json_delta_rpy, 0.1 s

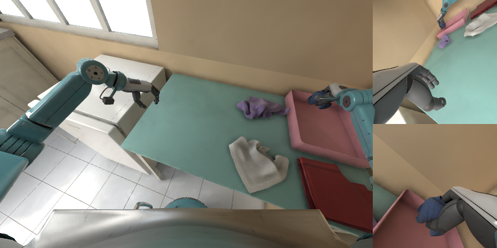R 582 -632 915, 31 -20 -93, 78 -51 37, 12, tips 12 26 125, 21 53 126, 4 54 126. L 532 158 942, 5 -10 -99, -49 87 -11, 36, tips 15 -21 124, 21 -72 125, 4 -72 125. Base. Head 0 55. Camera 147 0 1334, 57 0 -82, 0 -100 0

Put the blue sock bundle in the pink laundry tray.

{"right": {"position": {"x": 4.6, "y": -3.2, "z": -14.1}, "grip": 0.00}}
